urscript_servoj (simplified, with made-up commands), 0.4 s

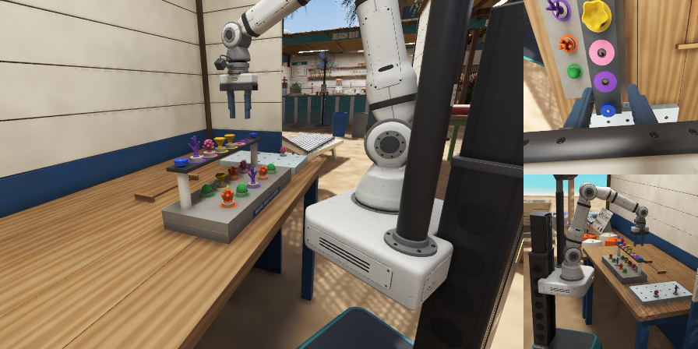R joints -24 8 106 0 66 84, 466 182 240, 0 1 -100, 87 50 0, 43. Torso joints 419. Base. Camera -263 633 314, 77 -56 -31, -59 -80 -2
servoj([-0.4173, 0.1353, 1.8575, 0.0074, 1.1481, 1.4668])
rq_move(156)
set_torso([0.419])
set_base([0.000, 0.000, 0.0000])

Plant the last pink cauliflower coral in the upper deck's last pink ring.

servoj([-0.1967, 0.2029, 1.8407, 0.0015, 1.0975, 1.2481])
set_base([0.000, 0.000, 0.0004])
